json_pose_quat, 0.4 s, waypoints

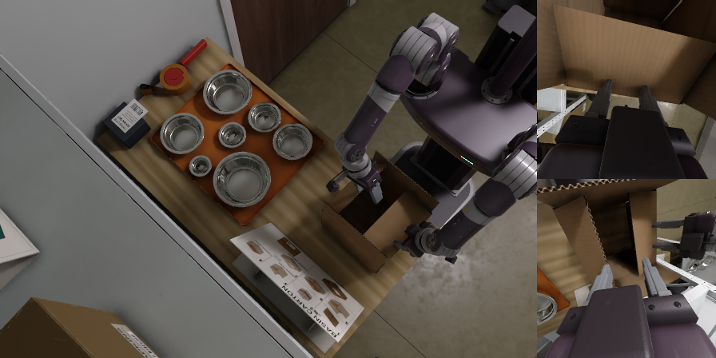R 427 -71 1173, 0 40 -91, 2 91 40, 55. L 428 86 1064, -1 -37 -93, -100 2 0, 50. Base. Camera 860 86 2649, -17 -25 -95, -69 72 -7
{"right": {"position": [0.427, -0.071, 1.173], "rotation": [0.003, -0.009, -0.978, -0.206], "gripper": 0.055}, "left": {"position": [0.428, 0.086, 1.064], "rotation": [0.134, 0.687, -0.702, 0.130], "gripper": 0.050}, "base": [0.000, 0.000, 0.000]}

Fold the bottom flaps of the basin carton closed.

{"right": {"position": [0.428, -0.073, 1.172], "rotation": [0.004, -0.011, -0.978, -0.207]}, "left": {"position": [0.427, 0.084, 1.059], "rotation": [0.134, 0.689, -0.701, 0.129]}}
